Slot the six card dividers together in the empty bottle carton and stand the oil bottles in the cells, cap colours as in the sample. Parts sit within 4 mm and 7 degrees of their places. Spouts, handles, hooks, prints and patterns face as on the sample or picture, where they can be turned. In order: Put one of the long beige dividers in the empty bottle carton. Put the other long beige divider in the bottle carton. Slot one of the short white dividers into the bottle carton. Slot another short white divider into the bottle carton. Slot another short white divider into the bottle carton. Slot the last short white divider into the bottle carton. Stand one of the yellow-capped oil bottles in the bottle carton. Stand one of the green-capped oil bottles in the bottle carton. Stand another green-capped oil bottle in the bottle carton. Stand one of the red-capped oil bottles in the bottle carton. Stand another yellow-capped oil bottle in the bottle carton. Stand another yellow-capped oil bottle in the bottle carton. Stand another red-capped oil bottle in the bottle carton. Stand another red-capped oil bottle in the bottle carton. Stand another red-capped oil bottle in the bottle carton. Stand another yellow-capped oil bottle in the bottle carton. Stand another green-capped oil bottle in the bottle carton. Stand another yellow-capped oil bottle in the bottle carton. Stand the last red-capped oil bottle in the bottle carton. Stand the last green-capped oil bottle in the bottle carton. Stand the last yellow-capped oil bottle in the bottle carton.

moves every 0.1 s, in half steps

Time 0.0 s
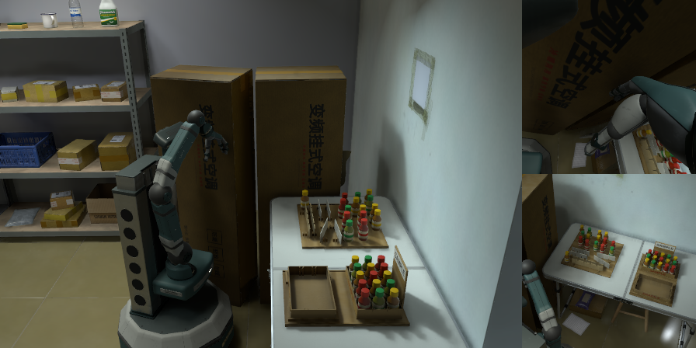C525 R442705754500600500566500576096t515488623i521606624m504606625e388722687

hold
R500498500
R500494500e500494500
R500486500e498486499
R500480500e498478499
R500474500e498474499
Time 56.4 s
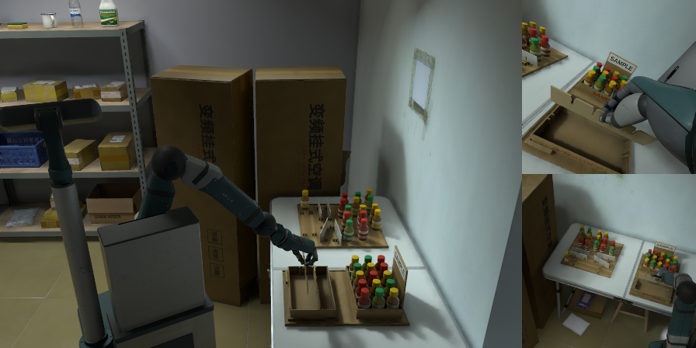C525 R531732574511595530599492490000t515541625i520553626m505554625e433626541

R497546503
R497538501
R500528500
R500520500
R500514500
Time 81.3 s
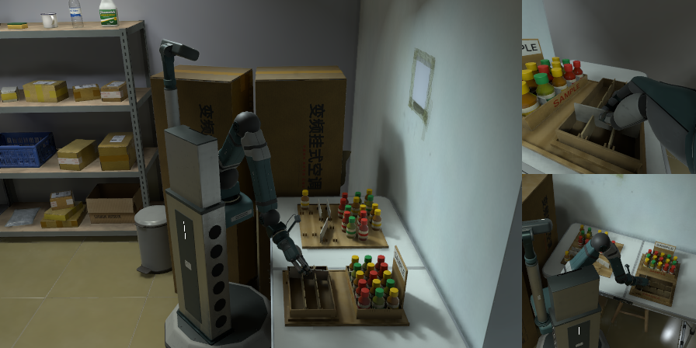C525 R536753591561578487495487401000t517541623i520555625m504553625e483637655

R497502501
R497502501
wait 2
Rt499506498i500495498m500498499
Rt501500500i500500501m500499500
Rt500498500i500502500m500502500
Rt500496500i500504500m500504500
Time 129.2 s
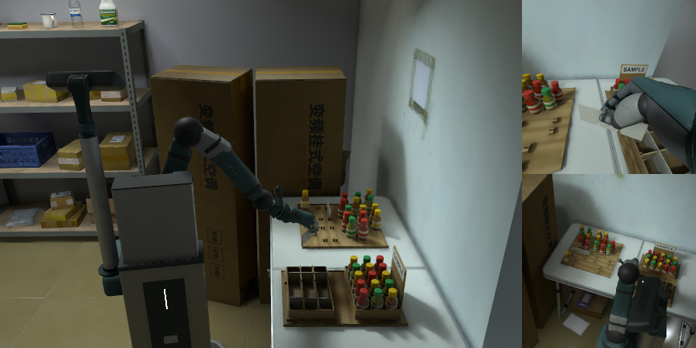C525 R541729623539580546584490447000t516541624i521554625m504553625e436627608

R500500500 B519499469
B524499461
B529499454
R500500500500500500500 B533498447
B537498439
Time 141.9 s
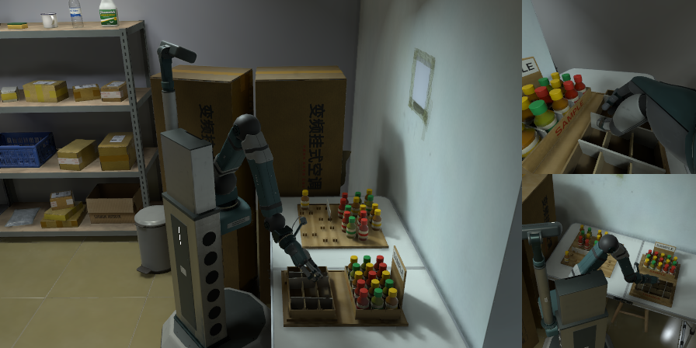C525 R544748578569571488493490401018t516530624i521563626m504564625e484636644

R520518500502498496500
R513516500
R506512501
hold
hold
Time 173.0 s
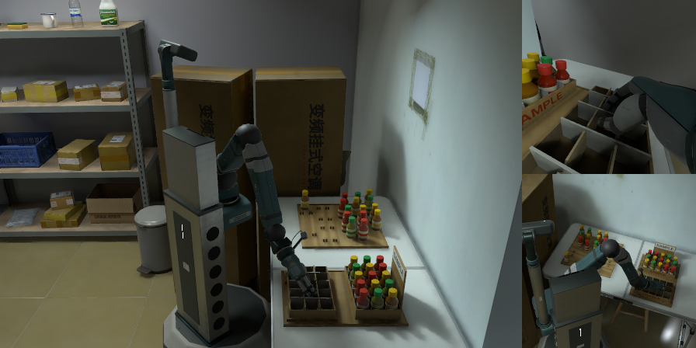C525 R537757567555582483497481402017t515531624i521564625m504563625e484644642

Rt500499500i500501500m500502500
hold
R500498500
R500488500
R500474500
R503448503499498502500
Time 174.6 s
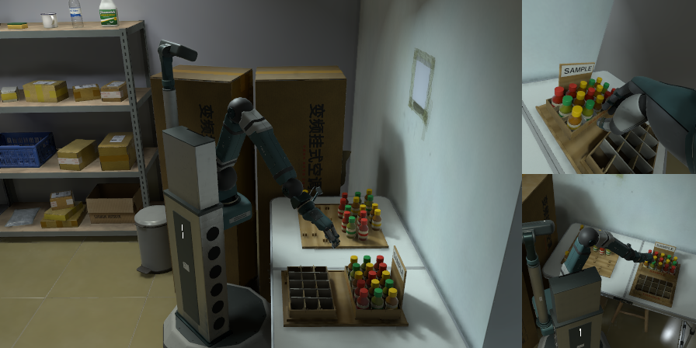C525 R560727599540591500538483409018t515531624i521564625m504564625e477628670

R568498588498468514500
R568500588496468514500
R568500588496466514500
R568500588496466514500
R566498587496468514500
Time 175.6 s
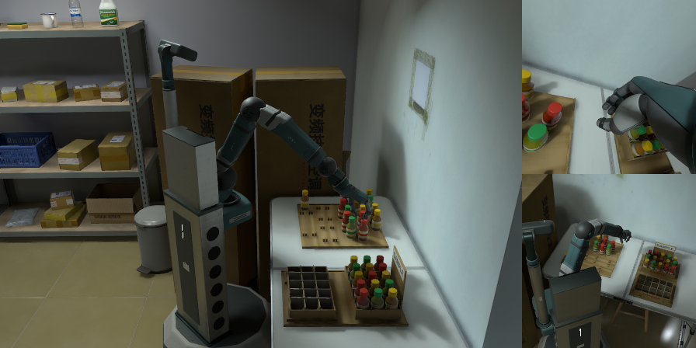C525 R593727646513599506587492452018t515531624i521564625m504564625e489630679

R566500592493468510500
R564500591494470508500
R564504591494470508500
R564508591495472506500
R562512590495474506500
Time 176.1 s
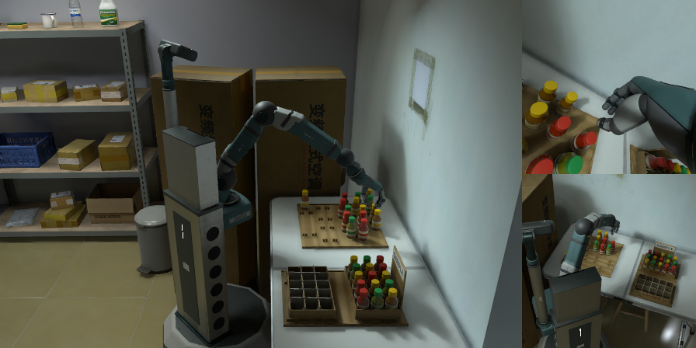C525 R609728669503600503598498478018t515531624i521564625m504564625e500635684

R557520583496476505500
R548528573497480503500
R534536551497488501500
R521538531500492500500
R510532516
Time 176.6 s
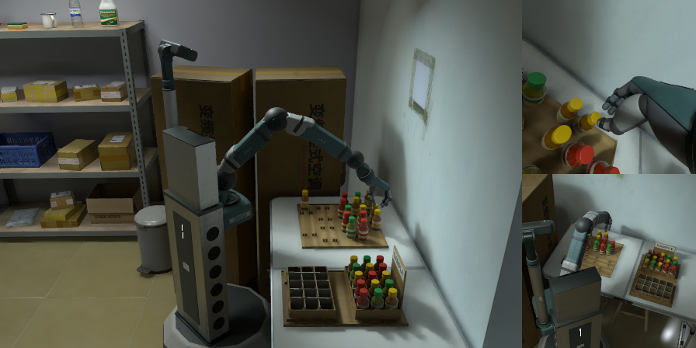C525 R619737683500600500600500492018t515531624i521564625m504564625e512643688

R501522507
R499510502500500500500
hold
hold
hold
R500508500t500490500i500509500m500509500
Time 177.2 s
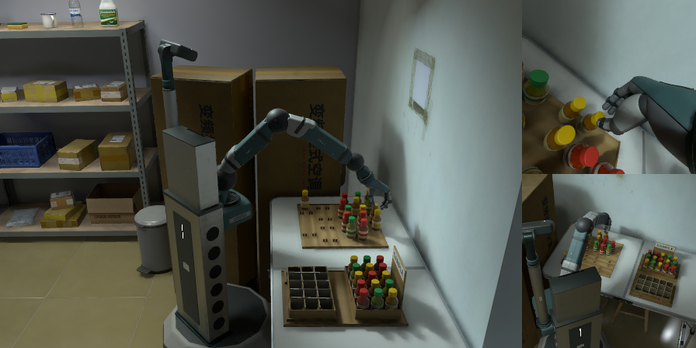C525 R619739684500600500600500492018t515531624i521564625m504564625e513644688

R501516498
R501522498
R498524499
R500520500
R500514500
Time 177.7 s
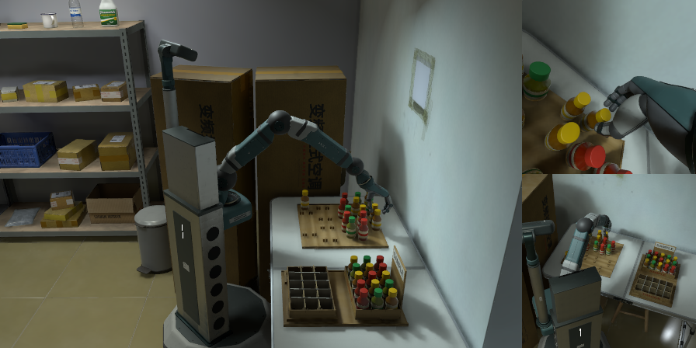C525 R619744684500600500600500492036t515521624i521573625m504573625e515646688

hold
R500502500
hold
hold
Rt500505500i500495500m500495500
hold
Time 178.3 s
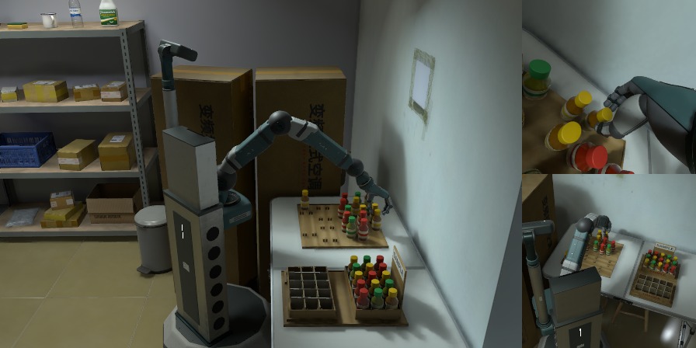C525 R619745684500600500600500492033t515523624i521571625m504570625e515646688

Rt500505500m500495500
Rt500504500i500495500m500495500
Rt500504500i500495500m500495500
Ri500495500m500495500
Rt500504500m500495500
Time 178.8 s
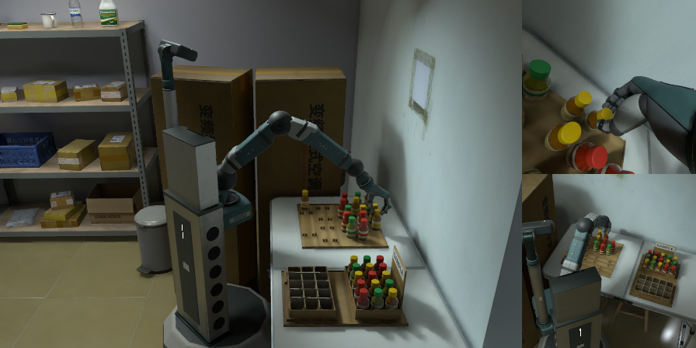C525 R619745684500600500600500492021t515527624i521564626m504563626e515646688

Rt500499500i500501500m500497500
Rt500504499i500497499m500499499
Rt500508498i500495499m500499499
hold
Ri500495499m500498499
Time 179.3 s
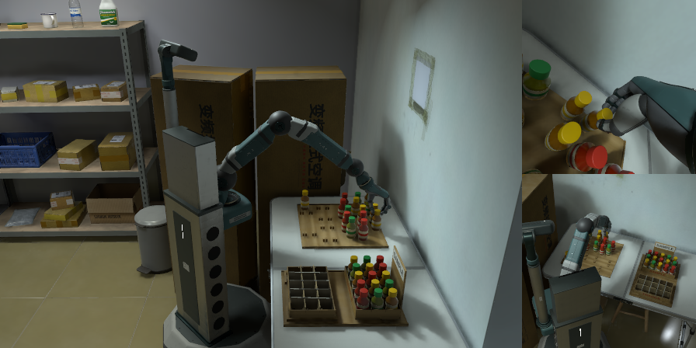C525 R619745684500600500600500492020t515528624i521564626m504563625e515646688

R500492500t501508498m500497499
R500480500
R500458500i499494498
R500432500
R497414497t501509498
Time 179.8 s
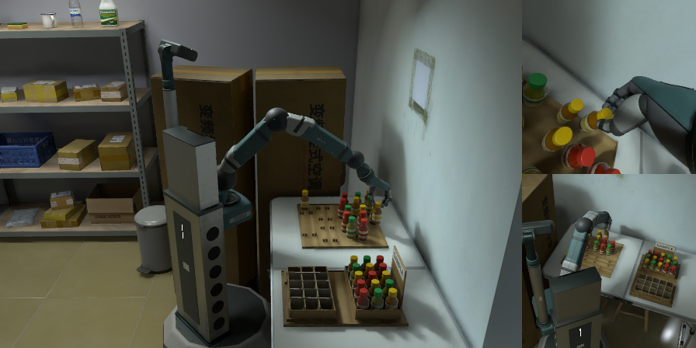C525 R619734684500600500600500492019t515528624i521563625m504563625e512643688

R491410491500502500500t501510498i500494498m500496499
R480420482500504500500i500493498
R467440472500506500500
R452464456500508500500
R437482441500512500500
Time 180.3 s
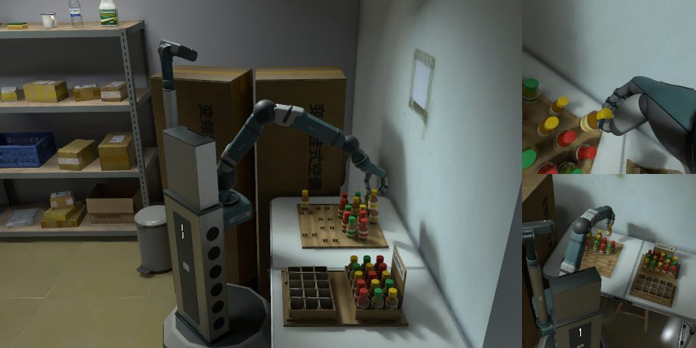C525 R610718675500600500599500486019t515529624i521563625m504562626e501635687

R426494431500516500500
R419498426499516502500
R418500425499518502500
R418500423499518502500
R419500421499520502500
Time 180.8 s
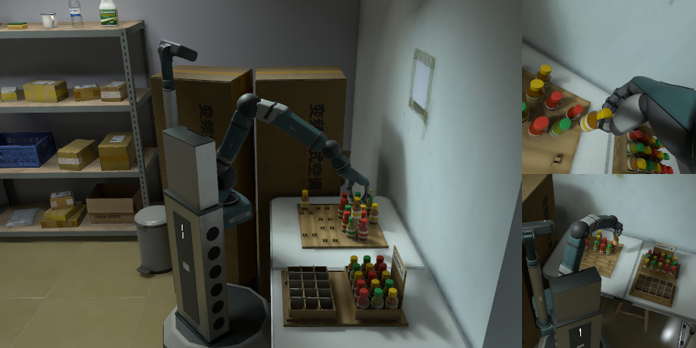C525 R589717656500600500595500470019t515529624i521563625m504562626e485627684

R417500422499520502500
R417498422500522500500
R417498421500522500500
R417500421499522502500
R416500420499524502500
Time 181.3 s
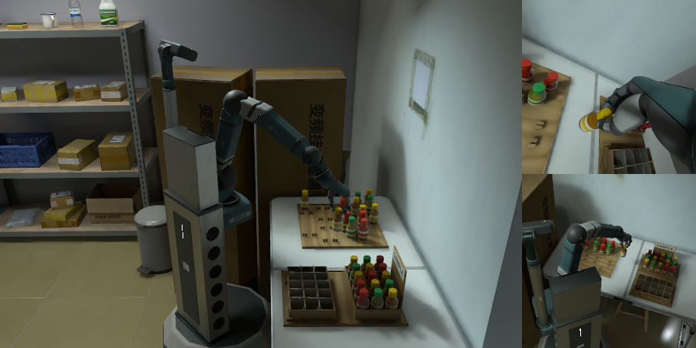C525 R567717636501600500587500451019t515529624i521563625m504562626e472624684

R416500420499524502500
R416500420499524502500
R416500420499526502500
R414500419499526502500
R414504419499526502500
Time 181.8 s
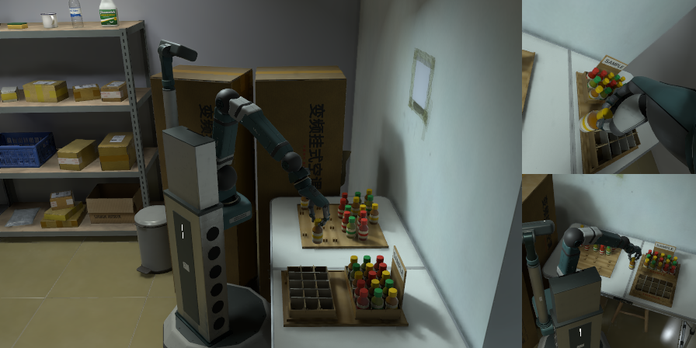C525 R544718615500600500573500432019t515529624i521563625m504562626e465622685

R414508419499526502500
R418514423500526500500
R426524431500524500500
R440534444499518502500
R458542461499510502500
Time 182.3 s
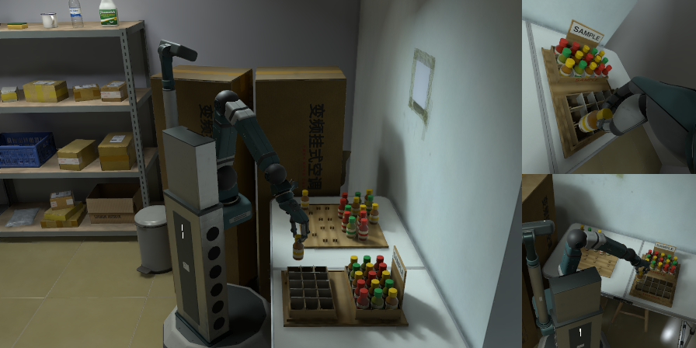C525 R527724598500600501557500418019t515529624i521563625m504562626e464623681

R477538478497506501500
R489530491
R495518496
hold
hold
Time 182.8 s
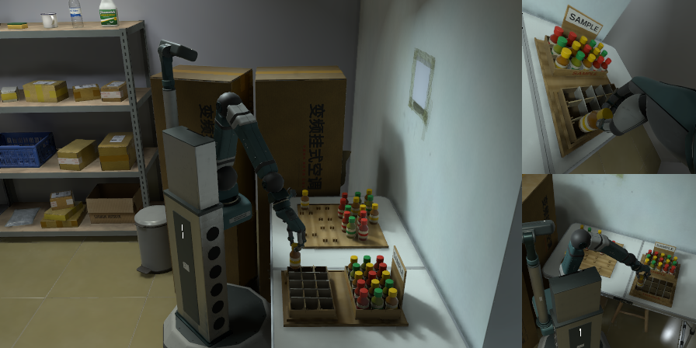C525 R525730596500600500556500417019t515529624i521563625m504562626e466624676

hold
R500506500
R501514498
R499520497
R498524499
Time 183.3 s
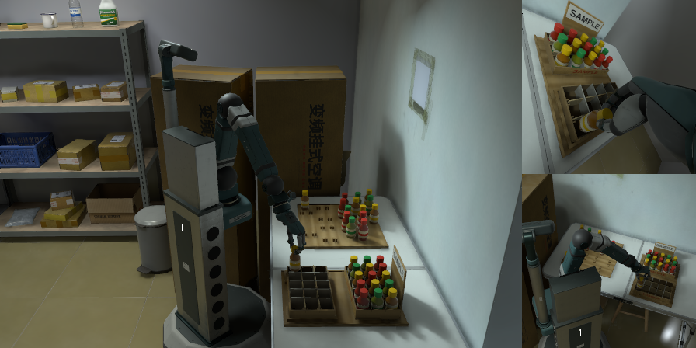C525 R524733596500600500556500417019t515529624i521563625m504562626e467624675

R500532500
R500538500
R500538500
R500532500
R500524500
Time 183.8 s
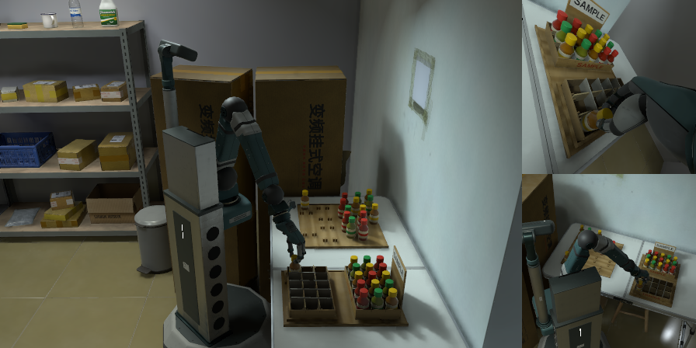C525 R524743596500600500556500417019t515529624i521563625m504562626e471626669

R500516500
hold
hold
Rt501508498i499495499
R500502500t500503500i500498500m500499500
Rt500499500i500501500m500501500
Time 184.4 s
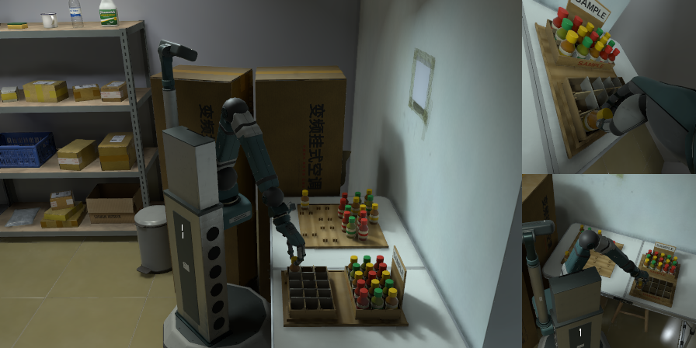C525 R525744596500600500556500417019t515528624i521564626m504562626e472627668

Rt500497500i500503500m500503500
Rt500495500i500505500m500506500
Rt500491500i500510500m500511500
Rt500494500i500507500m500508500
Rt500497500
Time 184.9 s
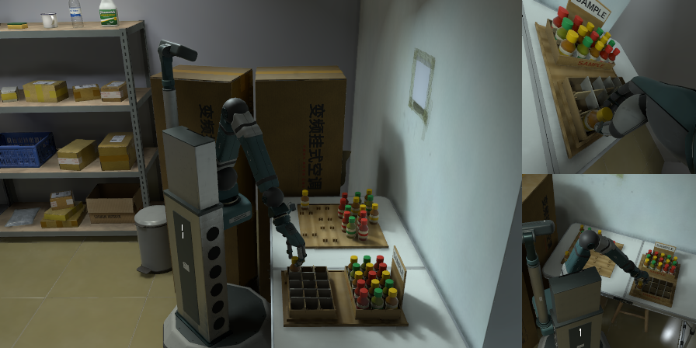C525 R524745596500600500556500417036t515521625i521572626m504572626e472627668

hold
hold
R500496500
R500486500
R501474503500498500500
R504458506
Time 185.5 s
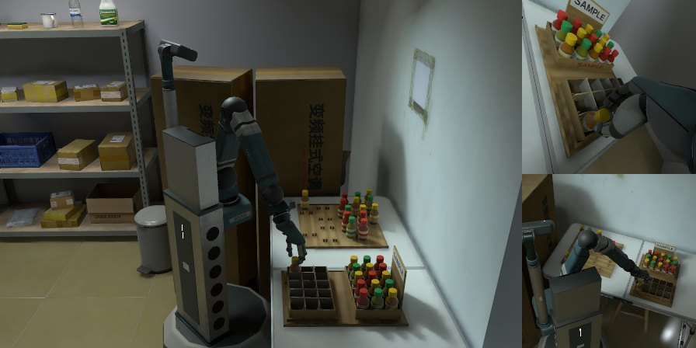C525 R525741596500600499556500417038t515520625i521573626m504573626e471626670

R510446516500496500500
R525448538500490500500
R540456558500484500500
R550466573500478500500
R559476584502476501500
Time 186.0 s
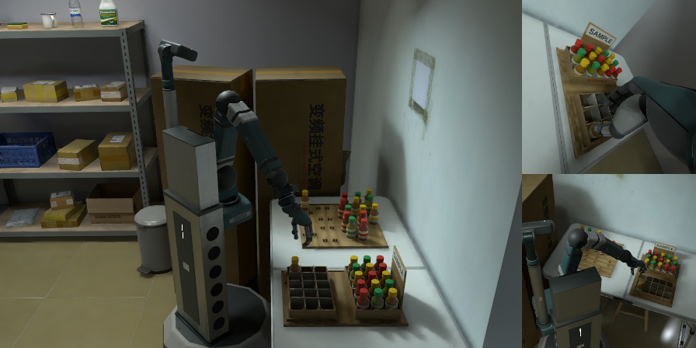C525 R532729608500600499566499425038t515520625i521573626m504573626e465623681

R562488590502474501500
R566494592500474500500
R567498594501472498500
R566500596503472499500
R564500595502472501500
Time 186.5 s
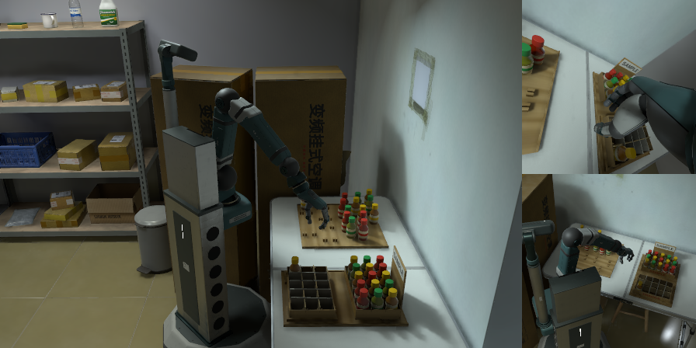C525 R548727632500600499582500443038t515520625i521573626m504573626e464622687

R565500593503472499500
R566502596501474498500
R566502596501474498500
R565502598503474499500
R565502598502474501500
